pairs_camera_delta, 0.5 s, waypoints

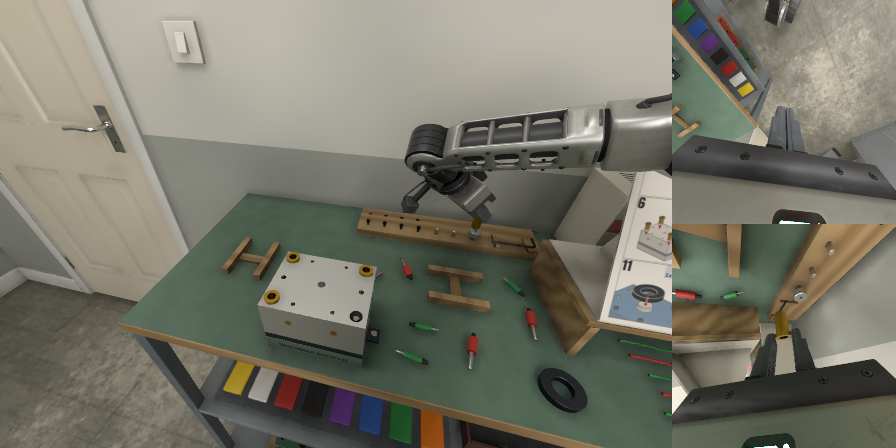R 285 -26 547, 68 42 59, -31 -57 76, 22. L -347 120 208, 0 81 59, -85 31 -42, 0. Base. Head -21 36. Camera 444, 0 -80 -59

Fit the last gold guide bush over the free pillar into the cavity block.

R: position x=-152 y=+63 z=-117 rotation rx=+0.0 ry=-12.5 rz=-9.3 grip=-10 | L: position x=+0 y=+0 z=+0 grip=+5 | base forward=+0 left=+0 turn_left=+0.0
